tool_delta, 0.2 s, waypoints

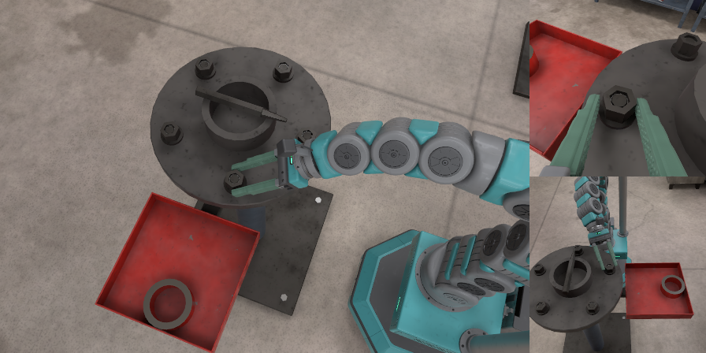R -54 777 315, -84 53 -3, -3 -1 100, 40. Camera 1666, -1 92 38, 100 1 0

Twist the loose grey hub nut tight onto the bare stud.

R504500507510500494499
